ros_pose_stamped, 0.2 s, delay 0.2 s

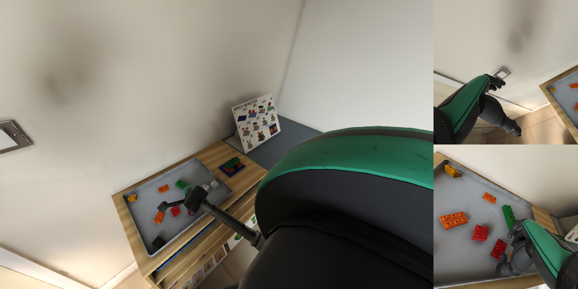R 400 -246 33, 0 1 -100, 89 -46 0, 24, tips 17 20 106, 17 74 107, 6 43 74, -10 41 65, -21 39 60. L 494 72 521, 1 1 -100, -100 0 -1, 96, tips 15 12 123, 21 -106 124, 4 -106 125, -13 -107 122, -28 -104 102. Base. Head -45 37. Camera 71 -62 645, 55 -57 -61, -71 -70 2
right_pose: {position: {x: 0.3997, y: -0.2460, z: 0.0333}, orientation: {x: -0.855, y: -0.518, z: -0.003, w: 0.004}}
right_gripper: {position: 0.0239}
right_thumb: {thumb_x: 0.0167, thumb_y: 0.0199, thumb_z: 0.1060}
right_index: {index_x: 0.0166, index_y: 0.0743, index_z: 0.1073}
right_middle: {middle_x: 0.0063, middle_y: 0.0432, middle_z: 0.0737}
right_ring: {ring_x: -0.0100, ring_y: 0.0406, ring_z: 0.0654}
right_little: {little_x: -0.0212, little_y: 0.0391, little_z: 0.0596}
left_pose: {position: {x: 0.4942, y: 0.0719, z: 0.5210}, orientation: {x: -0.707, y: 0.707, z: 0.001, w: 0.006}}
left_gripper: {position: 0.0960}
left_thumb: {thumb_x: 0.0151, thumb_y: 0.0120, thumb_z: 0.1231}
left_index: {index_x: 0.0211, index_y: -0.1057, index_z: 0.1242}
left_middle: {middle_x: 0.0040, middle_y: -0.1062, middle_z: 0.1253}
left_ring: {ring_x: -0.0125, ring_y: -0.1069, ring_z: 0.1215}
left_little: {little_x: -0.0281, little_y: -0.1044, little_z: 0.1022}
base: {forward: 0.0000, left: 0.0000, turn_left: 0.000}
head: {pan: -0.789, tilt: 0.642}

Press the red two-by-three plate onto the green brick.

right_pose: {position: {x: 0.3961, y: -0.2486, z: 0.0214}, orientation: {x: -0.855, y: -0.519, z: -0.005, w: 0.000}}
right_thumb: {thumb_x: 0.0167, thumb_y: 0.0198, thumb_z: 0.1060}
right_index: {index_x: 0.0166, index_y: 0.0742, index_z: 0.1073}
right_middle: {middle_x: 0.0063, middle_y: 0.0432, middle_z: 0.0736}
right_ring: {ring_x: -0.0100, ring_y: 0.0406, ring_z: 0.0651}
right_little: {little_x: -0.0209, little_y: 0.0391, little_z: 0.0596}
left_pose: {position: {x: 0.4942, y: 0.0716, z: 0.5210}, orientation: {x: -0.707, y: 0.707, z: 0.001, w: 0.006}}
base: {forward: 0.0001, left: 0.0000, turn_left: 0.000}
